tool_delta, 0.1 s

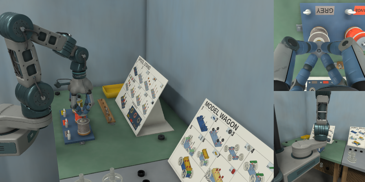R -249 609 1230, 0 100 0, 47 0 88, 18, tips 0 -19 156, 18 0 156, 0 18 156, -19 0 157. Base. Camera 1544, 0 39 92, 100 0 0

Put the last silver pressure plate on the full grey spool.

R500500506500500500485t500505498i493500496m500493496r508500496
